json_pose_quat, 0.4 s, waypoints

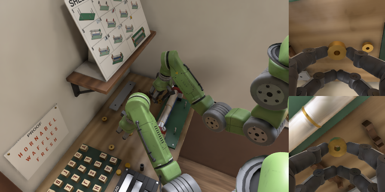R 497 -309 931, 15 1 -99, 51 86 9, 19, tips 18 -17 147, 18 19 146, -18 6 142, -18 -6 142. L 529 -58 930, 32 -13 -94, 10 99 -11, 20, tips 18 18 147, 18 -18 146, -18 -5 142, -18 6 142. Base. Camera 211 371 1678, 34 -62 -71, -87 -49 2
{"right": {"position": [0.497, -0.309, 0.931], "rotation": [0.071, 0.265, 0.961, 0.026], "gripper": 0.019, "thumb": [0.018, -0.017, 0.147], "index": [0.018, 0.019, 0.146], "middle": [-0.018, 0.006, 0.142], "ring": [-0.018, -0.006, 0.142]}, "left": {"position": [0.529, -0.058, 0.930], "rotation": [0.165, 0.038, 0.984, -0.062], "gripper": 0.020, "thumb": [0.018, 0.018, 0.147], "index": [0.018, -0.018, 0.146], "middle": [-0.018, -0.005, 0.142], "ring": [-0.018, 0.006, 0.142]}, "base": [0.000, 0.000, 0.000]}

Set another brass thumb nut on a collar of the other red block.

{"right": {"position": [0.463, -0.394, 0.957], "rotation": [0.045, 0.098, 0.994, -0.005], "gripper": 0.005, "thumb": [0.018, -0.002, 0.141], "index": [0.018, -0.002, 0.138], "middle": [-0.018, -0.002, 0.138], "ring": [-0.018, 0.001, 0.138]}, "left": {"position": [0.451, -0.111, 0.961], "rotation": [0.127, 0.009, 0.991, -0.028], "gripper": 0.006, "thumb": [0.018, 0.004, 0.141], "index": [0.018, 0.002, 0.138], "middle": [-0.018, 0.002, 0.139], "ring": [-0.018, 0.000, 0.139]}, "base": [0.000, -0.001, 0.000]}
